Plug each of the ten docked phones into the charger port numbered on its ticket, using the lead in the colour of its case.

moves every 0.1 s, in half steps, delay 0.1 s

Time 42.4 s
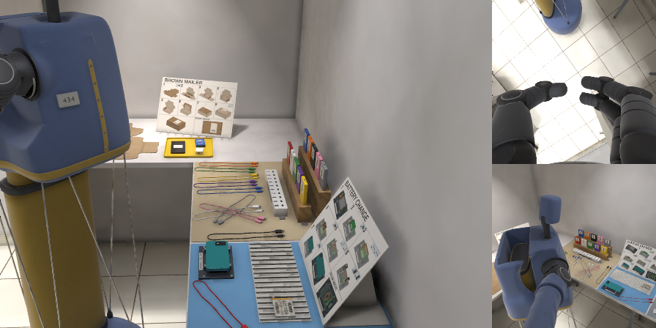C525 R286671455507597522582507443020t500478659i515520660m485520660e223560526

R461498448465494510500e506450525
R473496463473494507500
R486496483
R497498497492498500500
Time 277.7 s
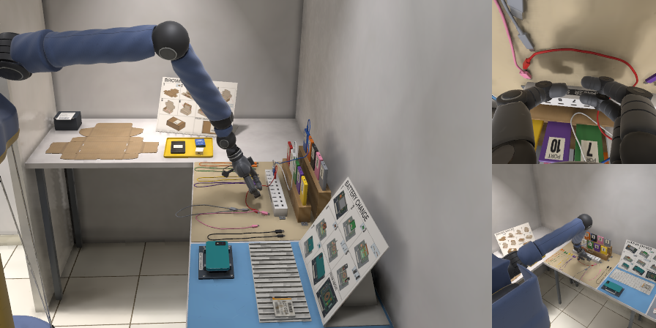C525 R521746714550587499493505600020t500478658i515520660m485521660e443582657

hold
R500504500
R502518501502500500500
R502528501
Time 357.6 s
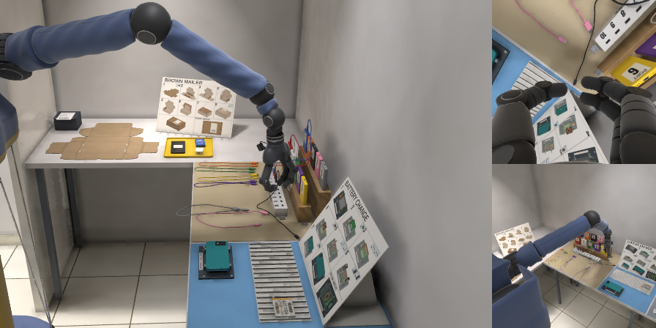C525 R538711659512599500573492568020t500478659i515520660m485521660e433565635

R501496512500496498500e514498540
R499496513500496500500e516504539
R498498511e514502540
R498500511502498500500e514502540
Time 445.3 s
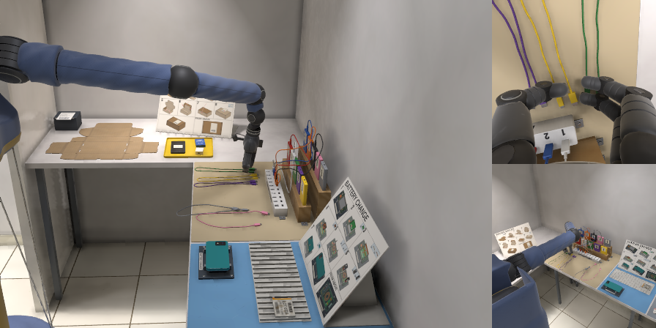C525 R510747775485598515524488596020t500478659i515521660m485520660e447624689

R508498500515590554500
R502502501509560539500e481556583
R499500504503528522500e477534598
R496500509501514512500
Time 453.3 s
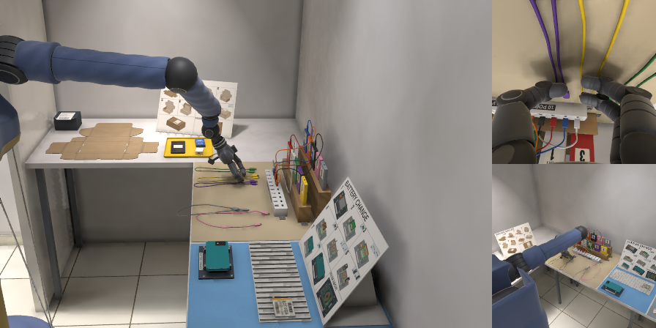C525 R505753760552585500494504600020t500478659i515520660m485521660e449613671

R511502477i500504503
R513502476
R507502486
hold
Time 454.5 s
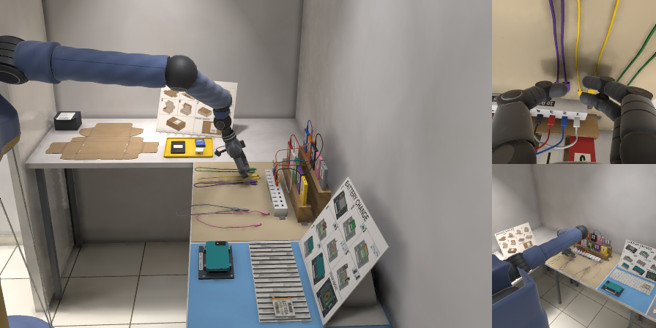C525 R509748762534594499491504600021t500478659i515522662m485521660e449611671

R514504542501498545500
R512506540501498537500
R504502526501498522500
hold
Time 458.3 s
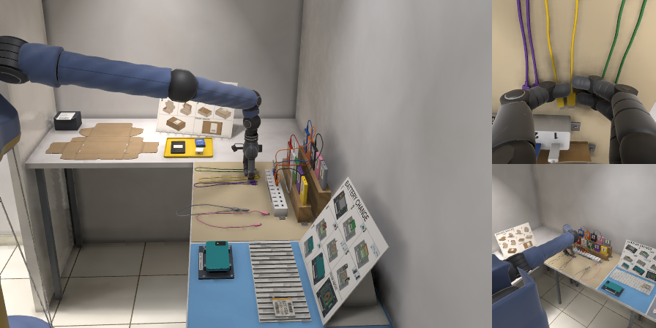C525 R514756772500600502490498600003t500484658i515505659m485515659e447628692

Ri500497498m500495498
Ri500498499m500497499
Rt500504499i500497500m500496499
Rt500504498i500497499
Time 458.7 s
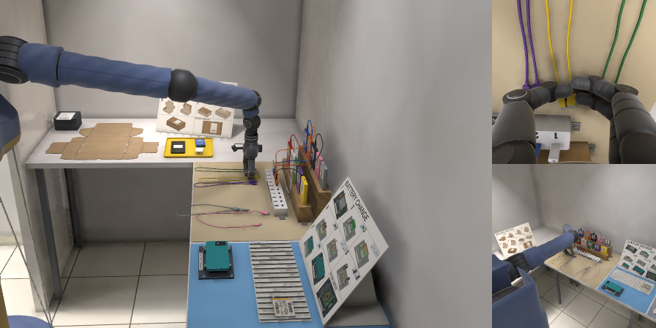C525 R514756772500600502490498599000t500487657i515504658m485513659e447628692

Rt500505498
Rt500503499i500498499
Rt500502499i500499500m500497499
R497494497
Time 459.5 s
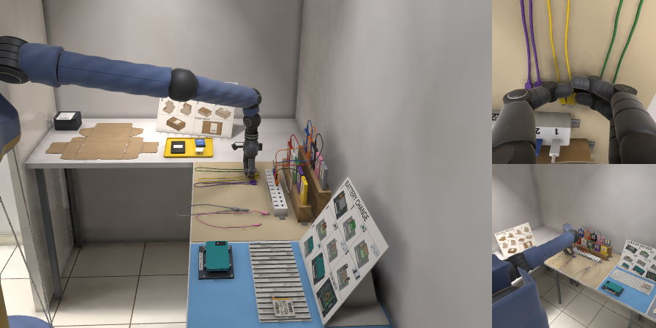C525 R514754772500600502490498599000t500487658i515503659m485512660e447627692

R495454497500474500500i500497499
R496462499502454500500t500505497i500497498
R498468499501444498500t500506497i500496498m500495498
R498470499500442498500
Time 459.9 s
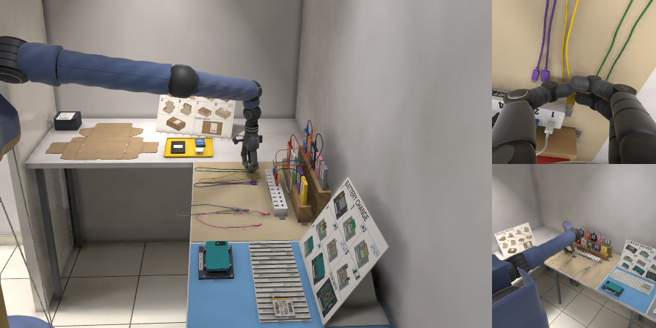C525 R514745771500600503467497594000t500487658i515503659m485512660e448623689

R497470497499442496500i500496498m500494498
R499472494499442496500t500507496i500496497m500493497
R500472490499442496500i500495497
R498474490501442494500t500508496
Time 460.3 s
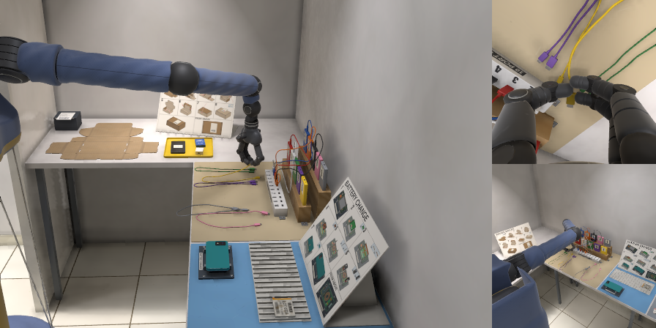C525 R514740771501600503433499574000t500487659i515502659m485512660e448620686

R499476488501442494500
R501476485499442494500
R502478483498444492500
R500482482498444492500
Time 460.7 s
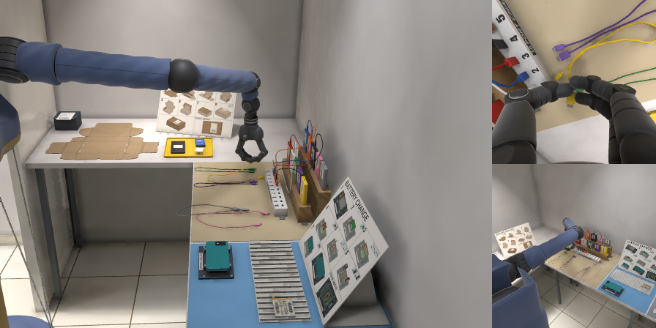C525 R515735768504600503406503533000t500488659i515502659m485512660e449617682

R501484479498444490500
R503486477498442490500
R503488477497442488500
R503490477497444486500
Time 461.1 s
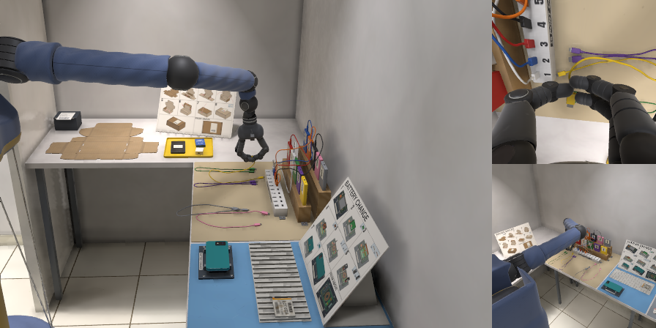C525 R516732764510599504401510490000t500488659i515502659m485512660e449612675

R503490477495444487500
R502492475494444485500
R502494475494446483500
R502494473493446481500
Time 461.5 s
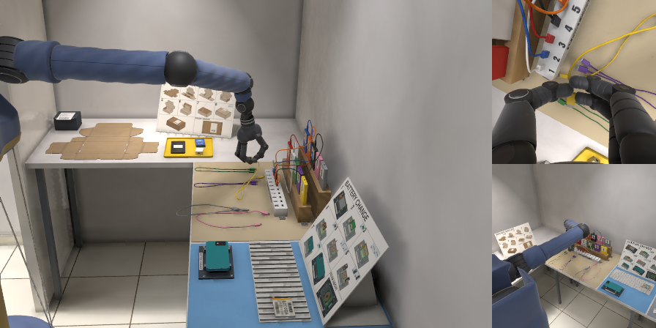C525 R518731759519598506416519449000t500488659i515502659m485512660e449607667

R504494472491446480500
R504494472490448478500e497482470
R503496470488450476500e494484468
R501496471488450474500
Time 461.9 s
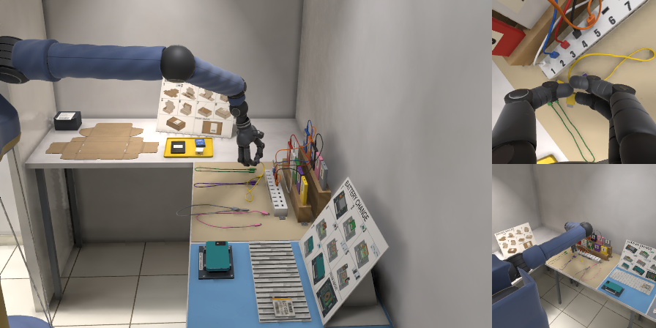C525 R519731754531595509447525419000t500488659i515502659m485512660e448601659

R503496468487452470500
R503494468486454468500
R502496467483458465500
R504496464482460461500
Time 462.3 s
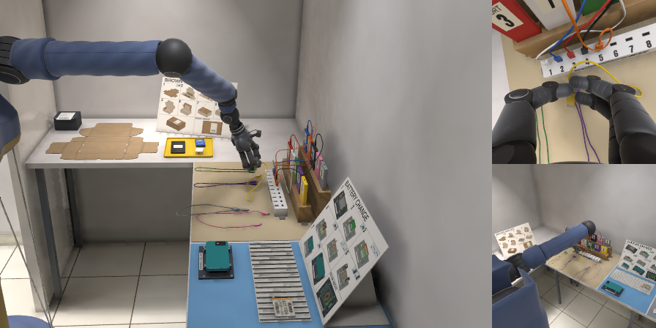C525 R521730748547587513485523404000t500488659i515501659m485512660e446594651

R504498464484464459500
R505498462485468454500e495484487
R505500460484474450500
R506498457485478448500
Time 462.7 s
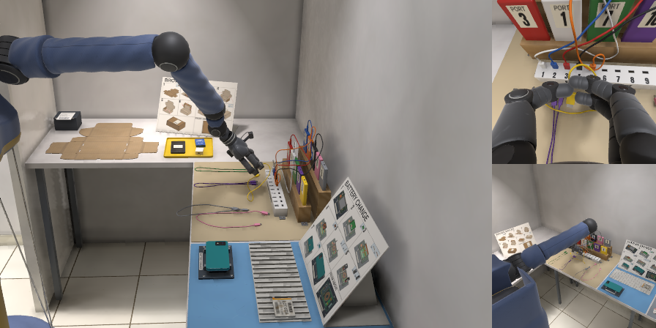C525 R523730740569570518516509402000t500488659i515501659m485512660e445588647

R505500460490484451500
R505500462495490454500
R508500465496494458500
R511502469499496463500
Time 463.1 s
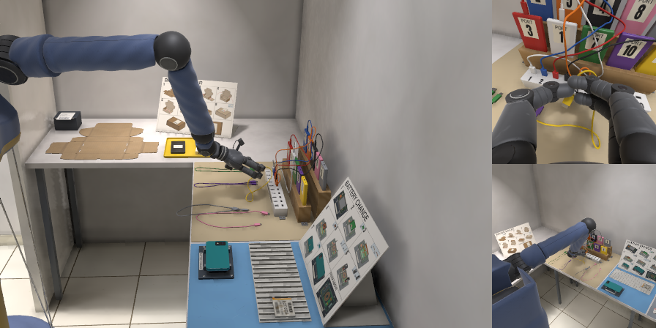C525 R526730732587545522527494404000t500490658i515500658m485509659e446589650

R512502472502498465500t500506496i500497499m500497499
R510502475502498467500
R506500482503500479500
Rt500504497i500501499m500499500
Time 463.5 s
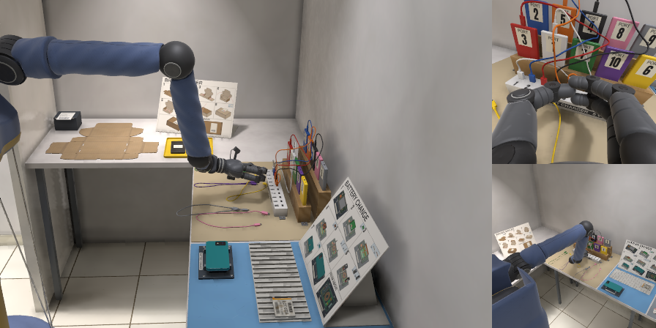C525 R529730726594524523526488404000t500491658i515500658m485505657e448597658

Ri500502500
R495494497500500500500i500501500
R493494496t500502499i500502501m500500501
R469492493t500498499i500506501m500504501
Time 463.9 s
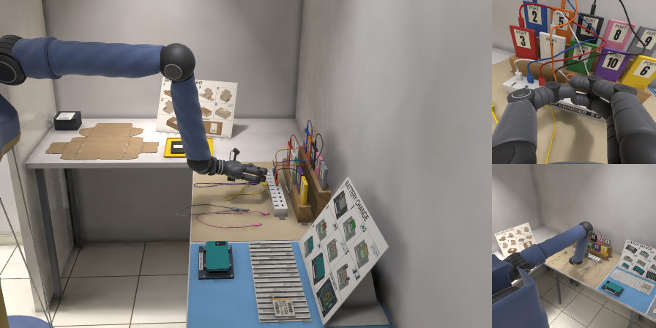C525 R529730726595523523526488404000t500492657i515502657m485506658e448599659

R444490489t500490501i500513502m500510502
R435482487502504510500t500486503i500514502m500514502
R438476490505508519500t500489501i500513501
R440470490504508524500t500494500i500508501
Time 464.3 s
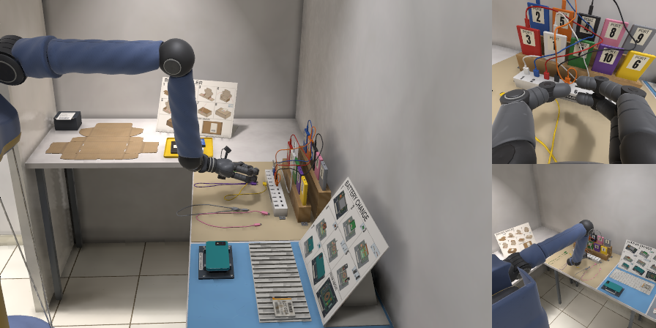C525 R518728724594527521524490404012t500481659i515515659m485517660e448595657

R446472490506510525500t500498499i500504501
R467478498514514525500
R487482505521520526500e488484460
R496484507525522525500e492490475
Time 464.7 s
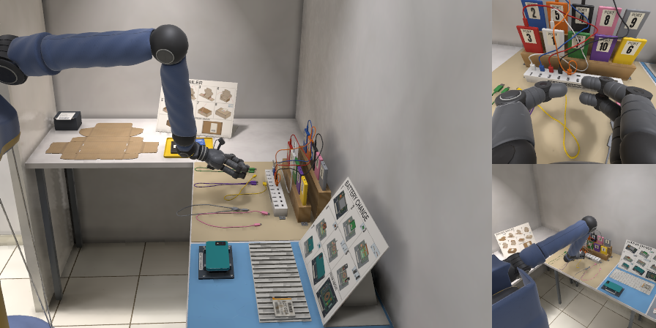C525 R508724723589542516517502401020t500478658i515521660m485520660e444583647

R498482507525524525500e494490485
R496480507527524524500e496490491
R506484509535532524500e498502492
R520492514547544526500
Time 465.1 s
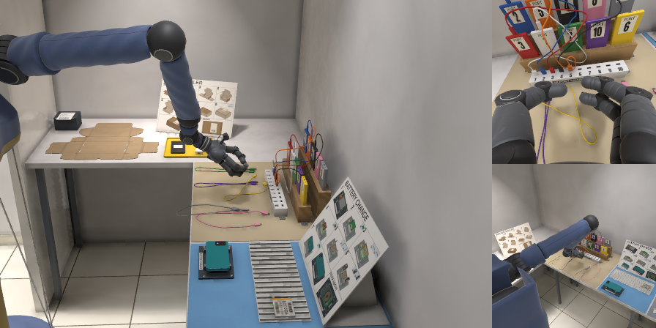C525 R508721725583555511498523403021t500477658i515521660m485520660e443580643

R529498518556552526500
R529498518561558522500
R527498516566564519500
R522502515567566515500
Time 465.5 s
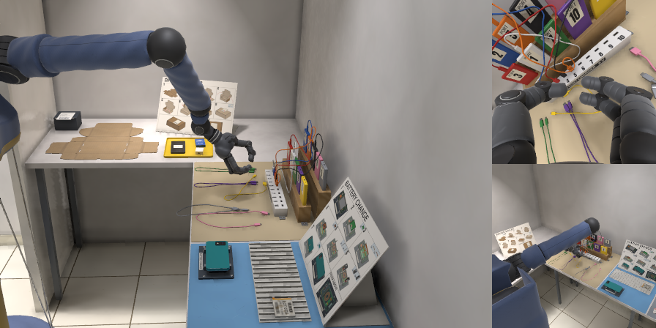C525 R514721729575566506456557431021t500477658i515521660m485520660e443584641

R519508512565568513500
R516514508564568511500
R515516504566570509500e507532513
R513518503565570507500e506534509
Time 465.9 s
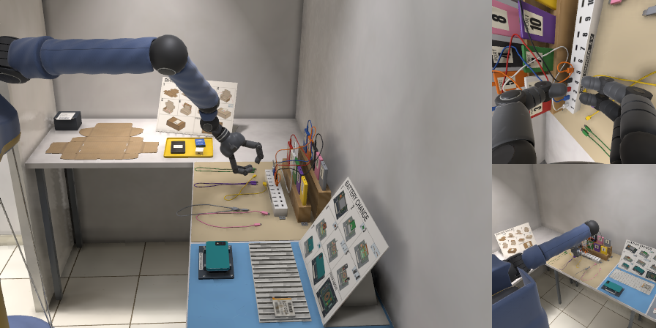C525 R519725731570571503429570495021t500477658i515521660m485520660e444590642

R511518502565572505500
R511518502567574504500
R510522500567574504500
R508522500566572502500
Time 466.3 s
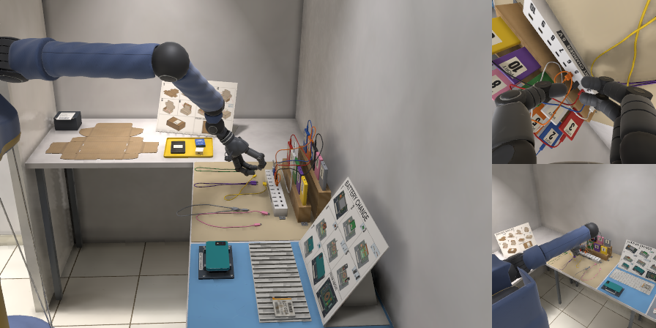C525 R522730732568574501443551564021t500477658i515521660m485520660e445596644

R508524500566572500500
R510528500564572501500
R514538499549554500500
R519552502525526500500
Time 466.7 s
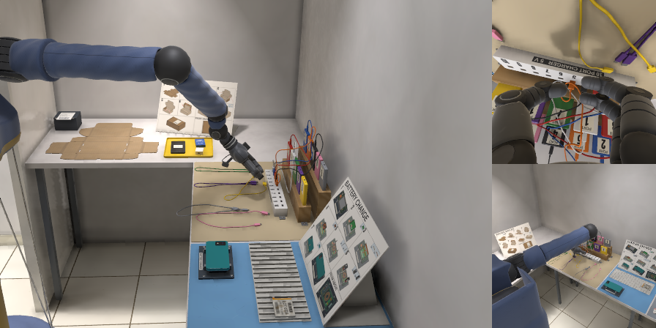C525 R524736732567574501483515597021t500477658i515521660m485520660e446599647

R518546500
R508522498
hold
hold
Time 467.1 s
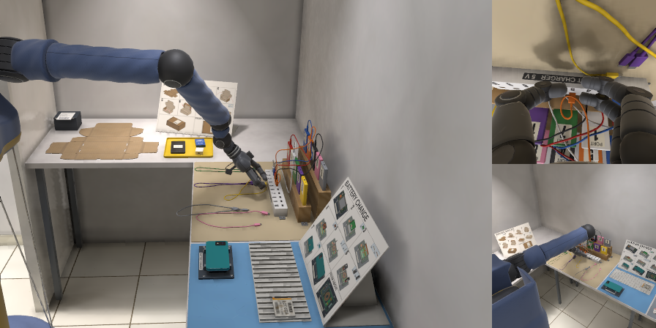C525 R528745733567574501494504600021t500477658i515521660m485520660e447603653

hold
hold
R498500500
R500514498
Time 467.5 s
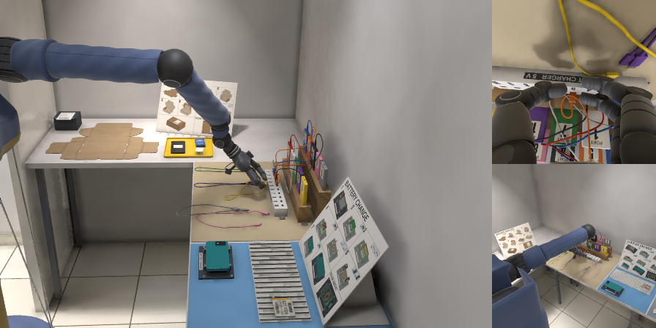C525 R528745733567574501494504600021t500477658i515521660m485520660e447603652

R500528498
R498528499
R496522499
R497514497
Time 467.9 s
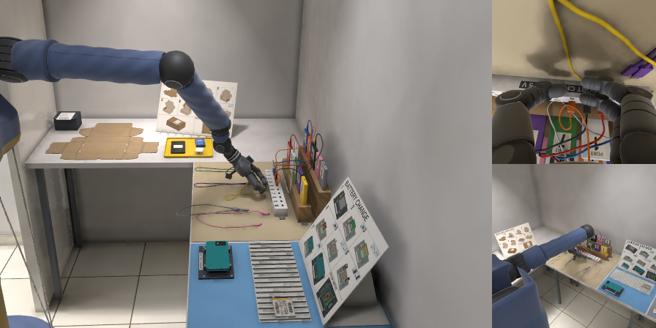C525 R528751733567574501494504600021t500477658i515521660m485520660e448604656

R497508497
R497504497
hold
R498502499
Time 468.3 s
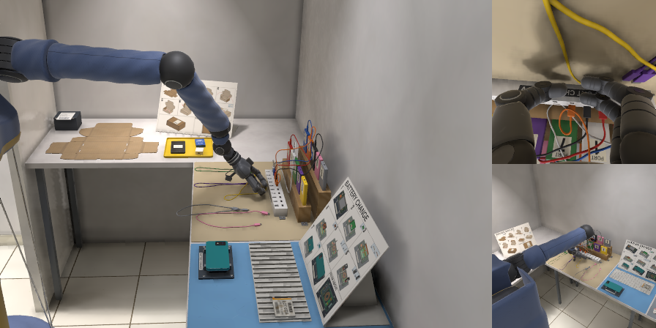C525 R528752733567574501494504600020t500477658i515520659m485520660e448605657

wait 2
R497500497i500501502
R496498491
R492498475
R488498460i500501502
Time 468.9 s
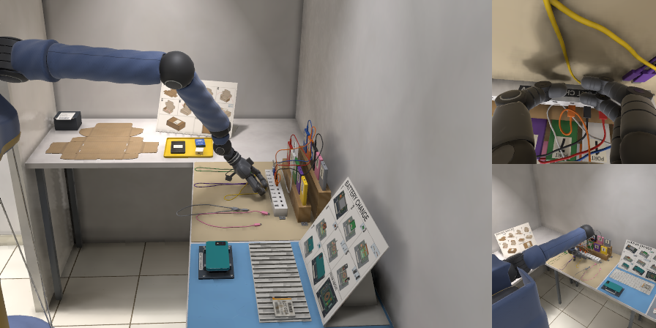C525 R528752732566575501494503600021t500477658i515520659m485520660e448605656

R482500453
R476500452
R468500452
R464500453
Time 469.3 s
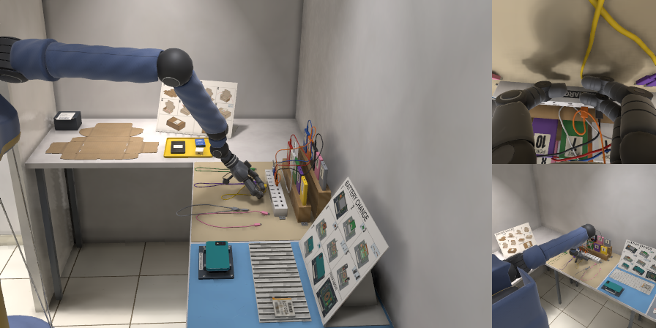C525 R525752724567574501494503600021t500477658i515521660m485520660e447601651

R463500458
R465500459
R475500473
Ri500500501
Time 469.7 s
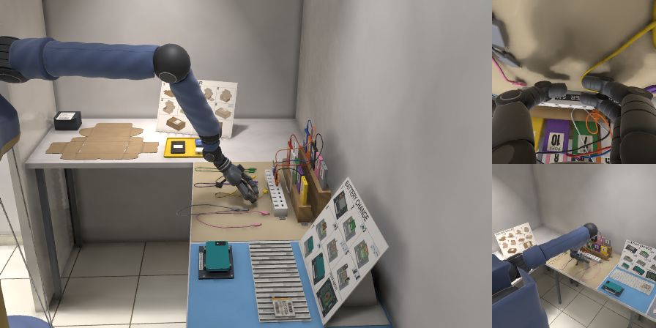C525 R518752715567574501494503600021t500477658i515521660m485520660e446597646

hold
hold
R482500492i500500501
R464500486e498504492
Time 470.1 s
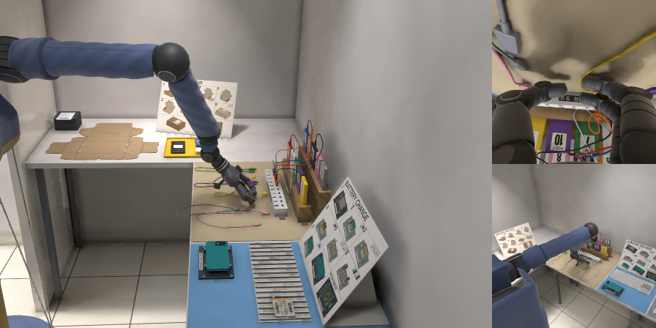C525 R517752713567575501494503600021t500477658i515521660m485520660e445596645

R455500484i500500501
R455500484
R457500484
R459500485
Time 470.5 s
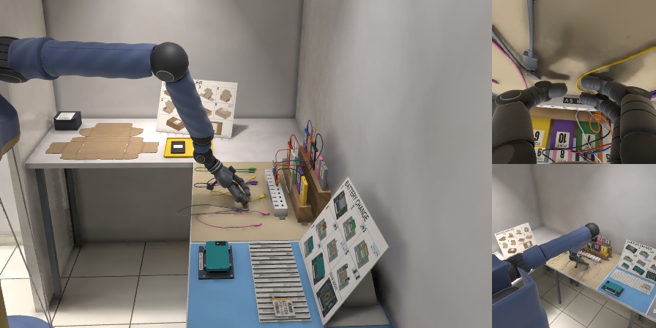C525 R509752710567574501494503600020t500477658i515520660m485520660e445595642

R473500490
hold
Ri500501501
hold
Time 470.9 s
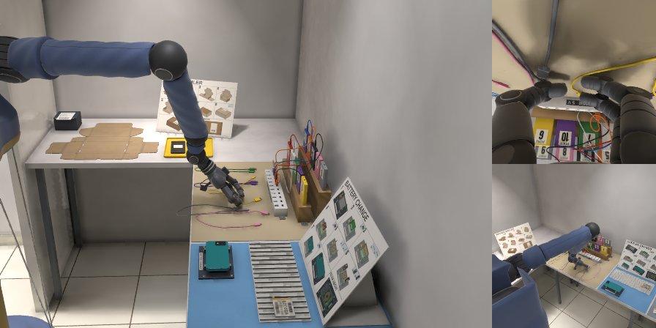C525 R504752708567574501494503600020t500477658i515520660m485520660e444594640

hold
R500478498498498500500i500502501
R501458498495496505500
R512460499490486525500i500501500
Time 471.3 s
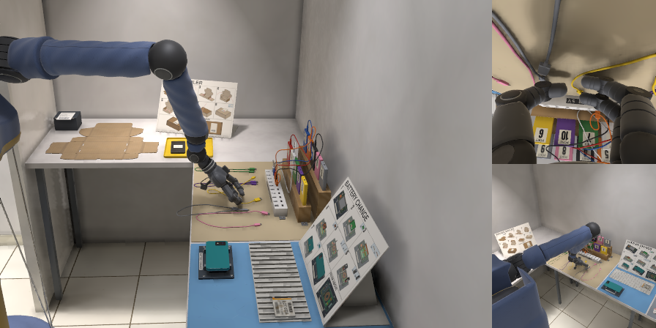C525 R504750708566575501493505600021t500477658i515521661m485520660e444593639

R521474503482474545500i500500499
R528484504481466556500i500499499
R528494504486464559500
R528500506487464559500
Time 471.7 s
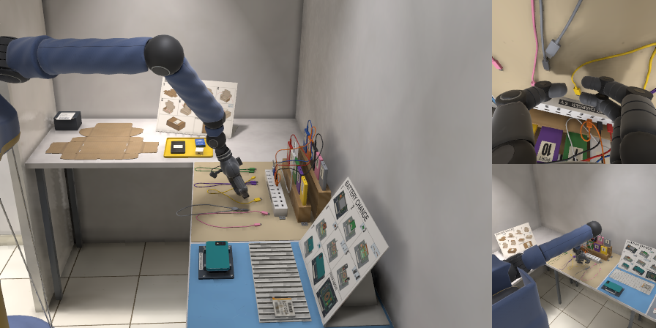C525 R508746709543590501474511596021t500477658i515521660m485520660e442589636

R532504507492466553500
R537506509497472546500
R529502507499482529500
hold
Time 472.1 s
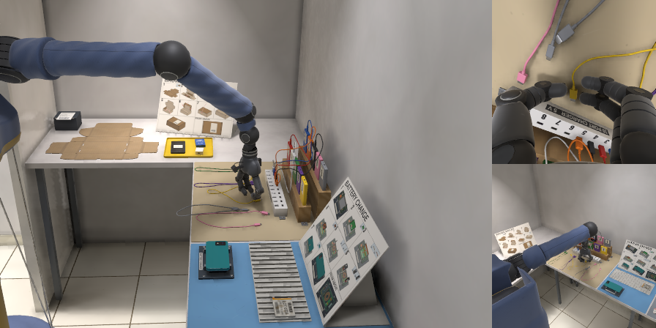C525 R515748711502600501447501585021t500477658i515521660m485520660e446595647

R498496499
hold
hold
hold
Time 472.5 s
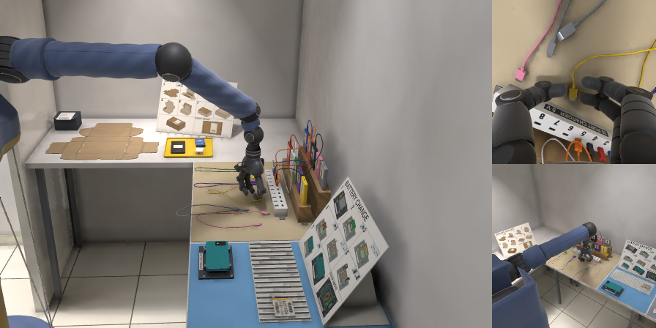C525 R515748711501600500446500584021t500477658i515521660m485520660e446597649

R500506502500500502500m500499499
R505520505503500503500t500502499i500498499m500498499
R506530507503500503500t500501500i500500501m500499500
R503524503t500503499i500498499m500498499
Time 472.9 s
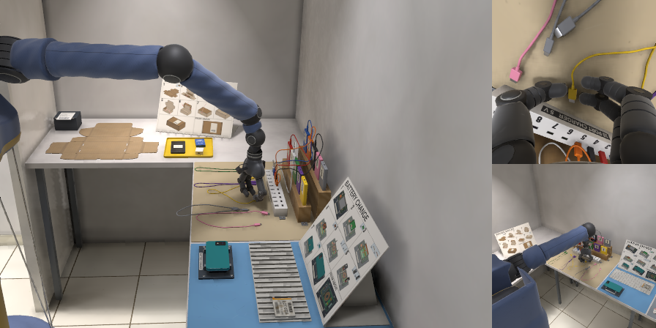C525 R517751712499600501446498584019t500478658i515520660m485519660e447599652

R498516500t500505498i500496498m500496498
R497510497t500501501i500498500m500499500
R497508497t500500501
R498504499
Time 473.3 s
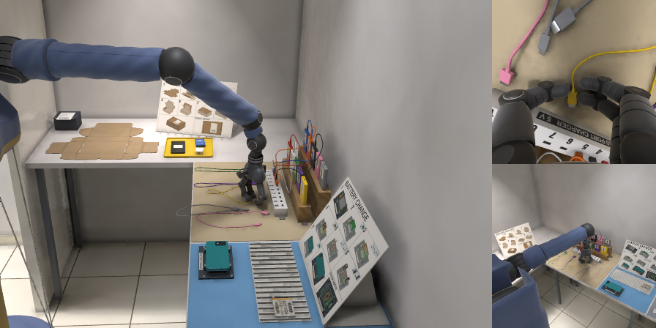C525 R517755712498600501446498584014t500481658i515518659m485517659e448601655

Rt500501500i500499500m500499500
Rt500503499i500497499m500497499
Rt500504499m500496499
Rt500502499m500498499
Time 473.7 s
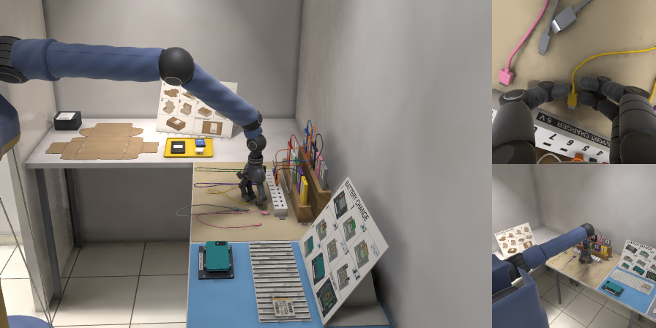C525 R517756712498600502446498584011t500483657i515516659m485516659e448602655

Rt500499501i500500501m500500501
R498498499502502500500
R500494500502508500500i500501501
R500496500502508500500
